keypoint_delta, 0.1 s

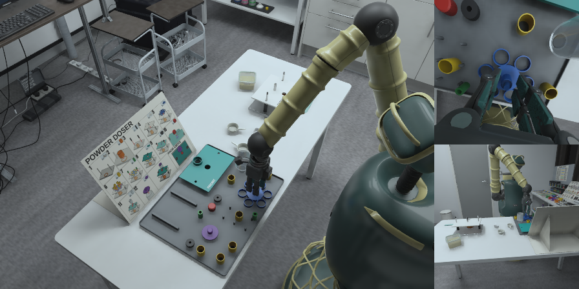R 133 1120 791, 0 100 0, 56 0 83, 32. Base. Camera 1185, -1 75 67, 100 1 0

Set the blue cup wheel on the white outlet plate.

R500519500500500500500500500 B500500500
